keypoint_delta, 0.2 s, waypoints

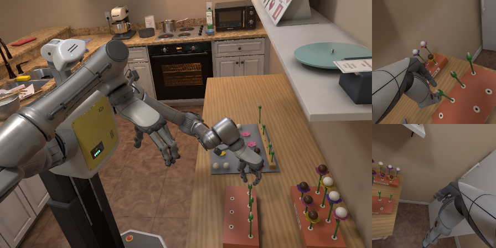R -124 429 576, 0 100 0, 81 0 -59, 104, tips 9 -10 133, 25 112 135, 7 113 135, -11 113 131. L 167 785 796, -2 100 -2, -87 -1 49, 10, tips 15 -32 134, 17 -68 136, 7 -48 68, -11 -46 61. Base. Camera 1776, -6 53 85, 99 11 0

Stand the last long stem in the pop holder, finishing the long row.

R500500500500500499500500499t500500500i500500500 L504481513487500506511500495t498510500i499489500m499501509r500501507 B500500500
